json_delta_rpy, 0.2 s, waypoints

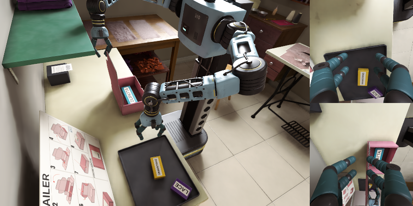R 559 -140 1035, 7 26 -96, -100 3 -7, 23, tips 19 -20 131, 19 19 131, -19 20 131, -19 -20 131. L 483 329 894, 0 1 -100, -98 18 0, 61, tips 19 38 131, 19 -39 131, -19 -39 131, -19 38 131. Base. Camera 690 719 1517, -35 -62 -71, -90 42 7

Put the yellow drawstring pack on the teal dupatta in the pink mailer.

{"right": {"position": {"x": 0.0, "y": 0.1, "z": -0.1}, "rotation": {"roll": -0.1, "pitch": 0.0, "yaw": 0.0}, "thumb": {"thumb_x": 0.0, "thumb_y": -0.6, "thumb_z": 0.1}, "index": {"index_x": 0.0, "index_y": 0.1, "index_z": 0.2}, "middle": {"middle_x": 0.0, "middle_y": -0.2, "middle_z": 0.2}, "ring": {"ring_x": 0.0, "ring_y": -0.4, "ring_z": 0.1}}, "left": {"position": {"x": 8.8, "y": 65.5, "z": -12.9}, "rotation": {"roll": 0.0, "pitch": 0.1, "yaw": -1.7}, "thumb": {"thumb_x": 0.0, "thumb_y": -0.2, "thumb_z": 0.0}, "index": {"index_x": 0.0, "index_y": -0.5, "index_z": 0.0}, "middle": {"middle_x": 0.0, "middle_y": -0.2, "middle_z": 0.0}, "ring": {"ring_x": 0.0, "ring_y": 0.3, "ring_z": 0.0}}, "base": {"forward": 0.0, "left": 0.1, "turn_left": 0.0}}
